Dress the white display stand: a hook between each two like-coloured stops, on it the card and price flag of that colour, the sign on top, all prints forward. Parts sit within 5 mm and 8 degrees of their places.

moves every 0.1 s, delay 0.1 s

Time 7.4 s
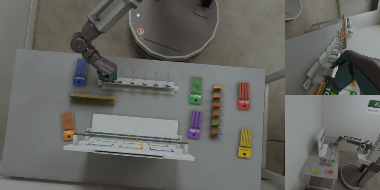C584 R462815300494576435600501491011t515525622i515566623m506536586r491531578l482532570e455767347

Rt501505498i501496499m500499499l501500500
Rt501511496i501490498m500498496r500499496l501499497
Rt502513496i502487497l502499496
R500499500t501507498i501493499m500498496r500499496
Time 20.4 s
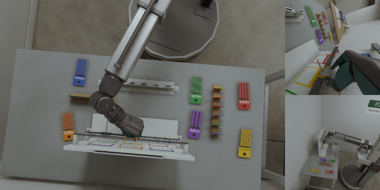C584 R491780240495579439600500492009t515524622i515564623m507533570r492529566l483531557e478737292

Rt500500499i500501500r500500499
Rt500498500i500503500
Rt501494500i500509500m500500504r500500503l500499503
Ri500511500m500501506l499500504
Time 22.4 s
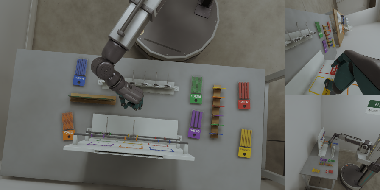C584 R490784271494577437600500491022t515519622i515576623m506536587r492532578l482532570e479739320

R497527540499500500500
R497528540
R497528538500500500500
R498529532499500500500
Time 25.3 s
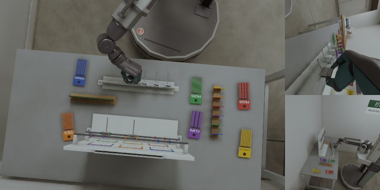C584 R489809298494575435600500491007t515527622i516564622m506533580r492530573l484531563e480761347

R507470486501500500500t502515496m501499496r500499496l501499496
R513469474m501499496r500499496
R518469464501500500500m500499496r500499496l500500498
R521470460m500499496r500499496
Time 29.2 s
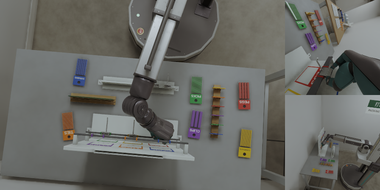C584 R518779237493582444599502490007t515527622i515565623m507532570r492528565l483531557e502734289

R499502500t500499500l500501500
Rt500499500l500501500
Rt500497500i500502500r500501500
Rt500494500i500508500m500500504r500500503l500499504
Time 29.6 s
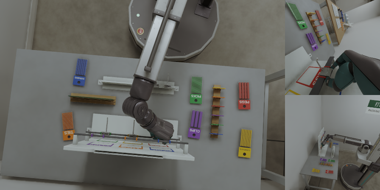C584 R518780237493582444599502490010t515525622i515566623m507532570r493528565l483531556e502735289

Ri500510500m499502511r499502507l500500504
Rt500497500i499510500m499502508l500501507
Ri499503500m500501505r499502508l500501509
Rm500501503r500502507l500501509
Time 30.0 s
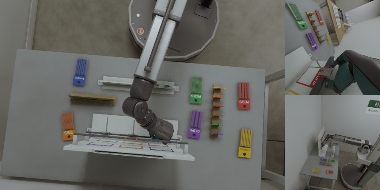C584 R518780237493582444599502490021t515520622i515577623m506534579r492529571l483531562e502735289

Ri500498500m500501503r500501503
R499499500m500501503r500501502
R499496502m500501503l500501502
R500493505m500501503
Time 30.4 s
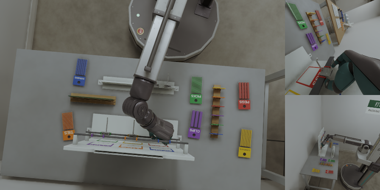C584 R518779237493582444599502490021t515519622i515576623m507534582r492531578l482532569e502734289

R500487508m500501503
R500483510m500501503l500500501
R500485509m500501503
R499490506501500499500
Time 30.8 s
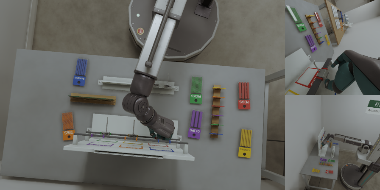C584 R519773241493582444599502490021t515519622i515576623m507536585r492531578l482532570e503729293

R499496503
R499499501500500500500
hold
hold
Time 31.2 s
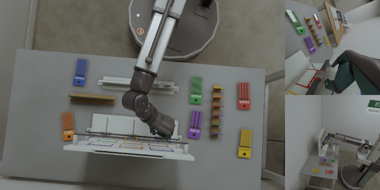C584 R519772242493583444599502490022t515519622i515576623m507536587r492531578l482532570e503728293

Rt500499500i500502500
Rt500493501i501509500m499506511
Rt500483502i504517499m498523527
Rt500476500i507522497m498549533
Rt501481499i507519496m501553523
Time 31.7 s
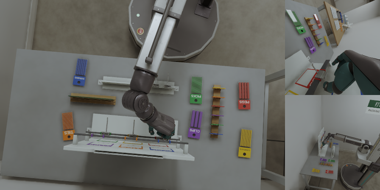C584 R519772242493583444599502490047t515508624i518588622m505550607r492531578l482532570e503728293

Rt500487498m502543509
Rm502524501
Ri501501500
Rm500505499
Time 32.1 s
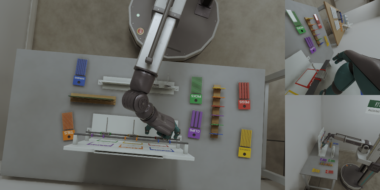C584 R519772242493583444599502490093t515491622i523604619m507603623r492531578l482532570e503728293

R497500500501501500500t500504500i500497501m500496499
R494502501501503499500t500508500i500494502m500492500
R488503504502506498500t500510500i500491502m500489500
R480503508504510497500t500511500i500492502m500489500
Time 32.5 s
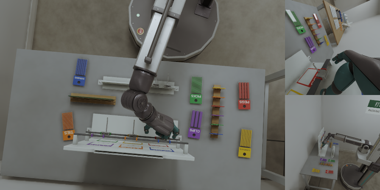C584 R516773243491584446599500485084t515498622i524598621m506597623r492531578l482532570e501728295

R475502512505513496500t500511500i500492502m500489500
R472501515505515495500t500511500i500492501m500489500
R471501517505516495500t500509500i500491501m500489500
R470501518505517495500t500507500i500490500m500489500
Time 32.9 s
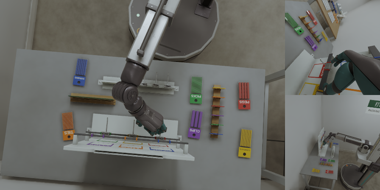C584 R504773250487588455593495463058t515511622i524587623m506582623r492531578l482532570e494729302

R471503518505517495500t500505500i500490500m500489500
R471505516505516495500t500505500i500489500m500489500
R470507515505516495500t500506500i500489500m500495500
R471508514505516495500t500507500i500489500m500495500
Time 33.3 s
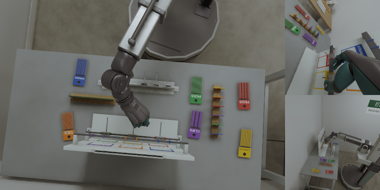C584 R491776258485593465580491441038t515518622i524573623m506570623r492531578l482532570e487730311

R471509514505517495500t500507500i500496500
R471510514505517495500t500507500i500496500m500497500
R471510514504516495500t500504500i500498500
R471511513504516495500i500499500
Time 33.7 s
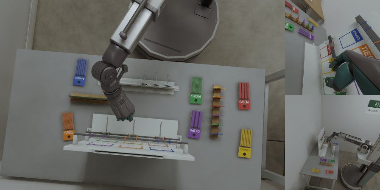C584 R478780265485596476562490422026t515526622i524567623m506566623r492531578l482532570e480733317

R471511513505517495500t500505498i500498499m500497499r500500498l500500499
R471511513505517495500t500502500i500499500m500499500r500500499l500500501
R471512512504516496500t500503500m500499500l500500501
R471513511504516496500t500507498i500497500m500497499r500499498l501500499
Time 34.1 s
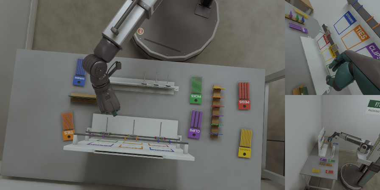C584 R466785271488598485539491409021t515529622i524565623m506565623r492532578l482532570e472736322

R471514511504517495500t499500500i500501500m500501500r499500500l500500501
R470514510504517495500
R470515509504516496500t500496501r500500501
R471515509504516496500
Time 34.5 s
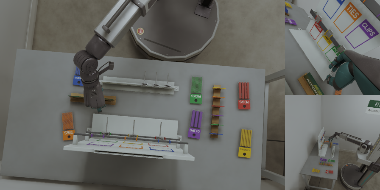C584 R453792276494600493514494401021t515529622i524566623m506565623r491531578l481532571e465741325

R473518509504516495500
R475521508504515496500r500500499
R481520506503511497500
R489516503502506499500
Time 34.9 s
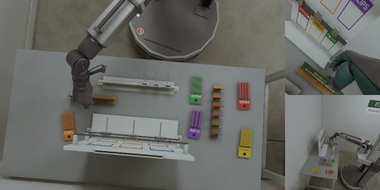C584 R443800280500600499493499400022t515529622i524566623m506566623r491531578l482532571e458747326

R496511501
R499505500500500500500
hold
hold
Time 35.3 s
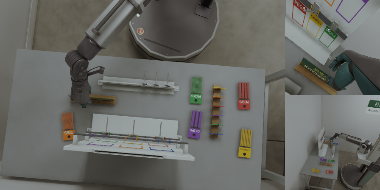C584 R441803280500600500491500400022t515529622i524566623m506566623r491531578l482532571e457749326

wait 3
R501499499
hold
R500500499
hold
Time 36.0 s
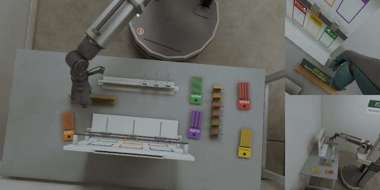C584 R442803280500600500491500400022t515529622i524566623m506566623r491531578l482532571e457749326

hold
R500506500
R501511500
R501513500501500501500
R500514500
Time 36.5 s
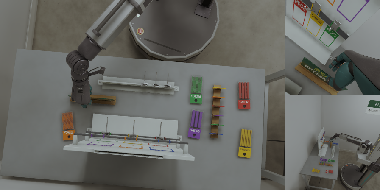C584 R442806280500600500491500400022t515529622i524566623m506566623r491531578l482532571e458752326

R499513500500500500500
R500512500t500501500i500499500m500499500
R500511500t500504500i500496500m500496500
R500510500
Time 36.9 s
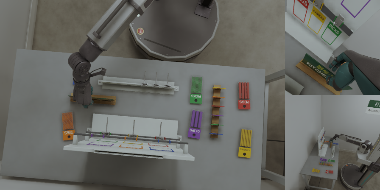C584 R442811280500600501491501400021t515529622i524566623m506565623r491531578l482532571e458757326

Rt500504500i500495499m500496500
Rt500504500i500495499m500496500
R500500499m500496500
Rt500503500i500499500m500496500
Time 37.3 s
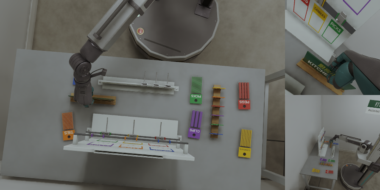C584 R442813281500600500491500400010t515534622i524559622m506560623r491531578l482532571e458758326

Rt500503500m500496500
Rt500504500m500496500
Rt500504500i500497499m500495500
Rt500504500i500496499m500496500
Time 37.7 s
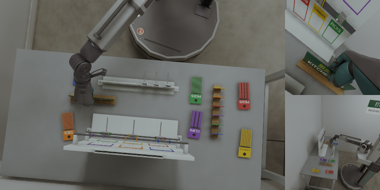C584 R442813280500600501491500400004t515538622i524559622m506555623r491531578l482532571e458758326

Rt500499500i500499500m500501500
Ri500502501
Ri500501500
Ri500496499
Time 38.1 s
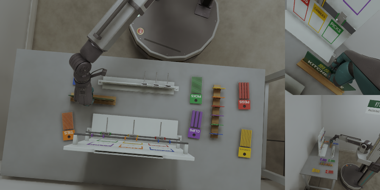C584 R442813280500600501491500400004t515538622i524558622m506555623r491531578l482532571e458758326

Ri500497499
Ri500502501m500499500
Ri499500500
Ri500496499
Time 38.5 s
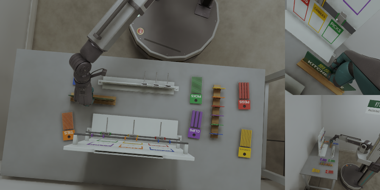C584 R442813280500600501491500400003t515537622i524557622m506555623r491531578l482532571e458758326

Rt500506498i500497499m500497499r500500499l501500499
Rt501512495i499495498m499494497r500499496l501500497
Rt502517493i498494498m499492496l502499496
Rt502515494i498493498r500499496l502499496
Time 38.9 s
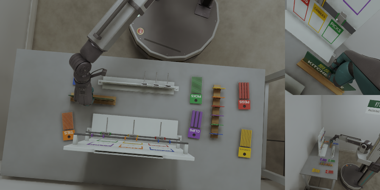C584 R442813280500600501491500400000t515540621i523554621m506553623r491531576l482532569e458758326

R499495500r500499496l502500496
R499488500r500499496l502500496
R501480498r500499496l501499496
R504473496r500499496l500499496
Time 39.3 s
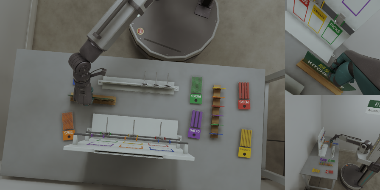C584 R442810280500600500491500400000t515540621i523553621m506553622r492530572l484531563e458754326

R509463493
R513455488500499500500r500499496l500500498
R516452485
R518452484r500500496l501501498
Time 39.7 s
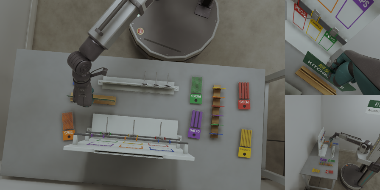C584 R447792276499600500492500400000t515540621i523553621m506553622r492529568l483530559e463738322

R518451484500499500500
R519451483t501514494r500500496
R519452482499499499500
R519453483
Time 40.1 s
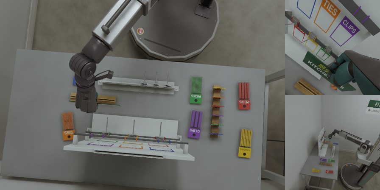C584 R455771269499600500493500400000t515540621i523553621m506553622r492529566l484531557e470720316

R518453482
R518453482500499500500
R519453482
R519453482499499500500
